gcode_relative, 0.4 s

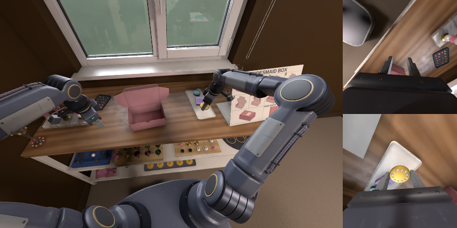R 516 -351 63, 14 11 -98, -64 77 0, 57. L 457 222 162, 18 0 -98, 84 52 15, 41. Base. Head -14 50. Camera 47 -19 623, 62 -15 -77, -24 -97 0

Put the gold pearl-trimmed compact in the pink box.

T1 G91 G1 X-0.6 Y75.8 Z34.5 A-0.1 B0.0 C-10.7 S54.6
